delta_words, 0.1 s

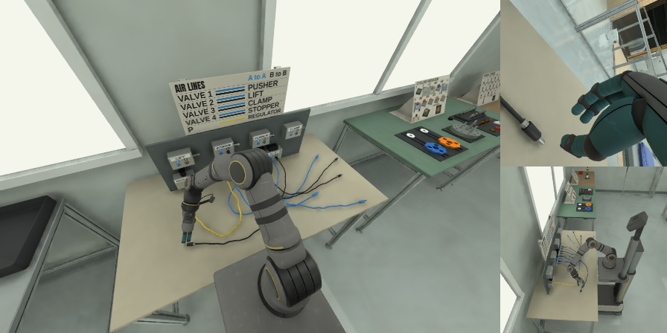R -249 671 267, -31 94 -11, 4 -10 -99, 24, tips 13 22 104, 20 58 106, 6 58 105. Base. Camera 759, 0 72 69, 100 0 0

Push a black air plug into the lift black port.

R left 3 down 42 near 10 tipaway 1 ccw 2 close 1t500500500i500500500m500500500 B500500500
